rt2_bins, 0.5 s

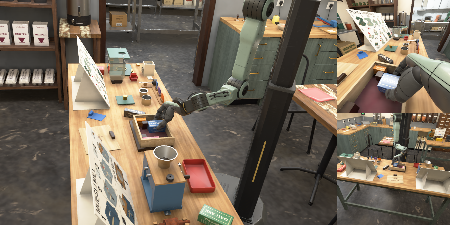R 404 318 45, 48 32 -82, 55 -83 0, 31, tips 19 22 148, 20 90 150, 8 54 76, -13 51 68. Base. Camera 17 1594 883, 22 -84 -50, -94 -31 11

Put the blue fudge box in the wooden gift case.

0 127 128 127 128 128 128 167 128 116 129 127 140 129 128 128 131 128 128 130 128 128 128
